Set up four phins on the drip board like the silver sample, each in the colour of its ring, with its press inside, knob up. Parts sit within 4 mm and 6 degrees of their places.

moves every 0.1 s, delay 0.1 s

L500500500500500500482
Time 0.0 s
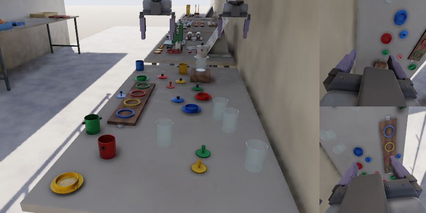C524 R499541493500600500401500514094e463497575 L576546533500600500401500514094e573497623

L499502498500499500500
L498504494
L495509487500497500500
L493515479500494500500
L490522471500493500500
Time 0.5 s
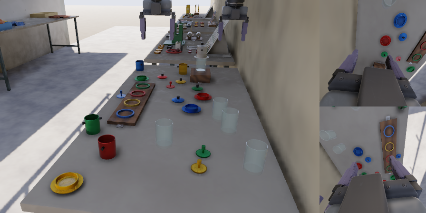C524 R499541493500600500401500514094e463497575 L575550527500600500400500508076e575499617

L488527465500492500500
L487530463500491500500
L487531463499490500500
L487531464499491500500
L487532465499491500500
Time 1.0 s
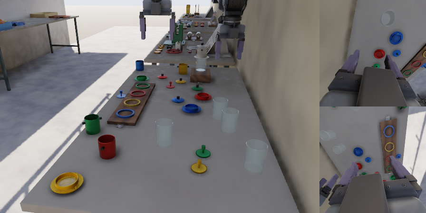C524 R499541493500600500401500514094e463497575 L568567507500600501400500492076e574503597

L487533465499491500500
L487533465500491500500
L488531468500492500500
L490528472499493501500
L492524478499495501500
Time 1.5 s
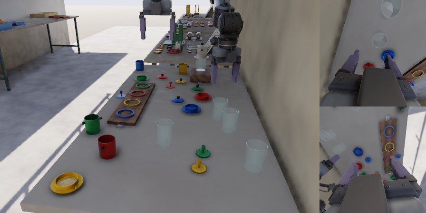C524 R499541493500600500401500514094e463497575 L562585489500600501403500476076e568502575

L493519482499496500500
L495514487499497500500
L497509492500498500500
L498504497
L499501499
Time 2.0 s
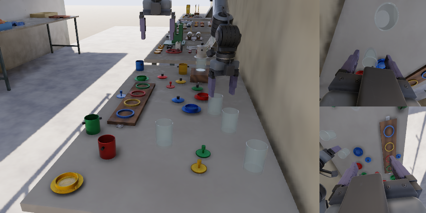C524 R499541493500600500401500514094e463497575 L560591483500600500404500471076e566500565

hold
hold
L499499505
L498499511
L496499521
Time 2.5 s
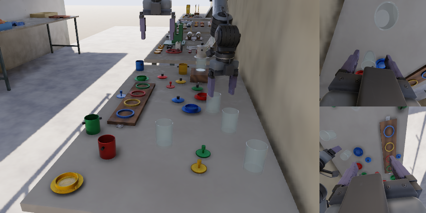C524 R499541493500600500401500514094e463497575 L559591484500600500404500471076e565500566

L494500527
L494504528
L495508523
L497515514
L498521506
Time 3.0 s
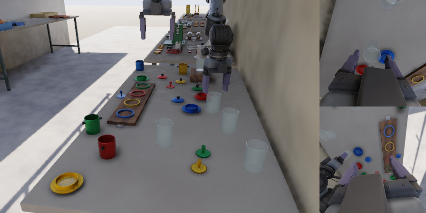C524 R499541493500600500401500514094e463497575 L556595497500600500404500471076e565503579

L499521501
L500517500
L500511500
L500506500
L500503500
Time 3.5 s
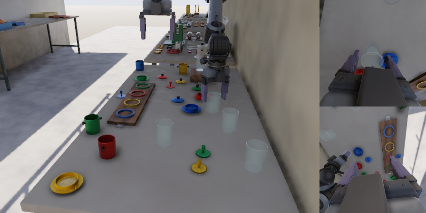C524 R499541493500600500401500514094e463497575 L556603498500600500404500471076e564502575

L500501500
hold
hold
L500500500500500500476
hold
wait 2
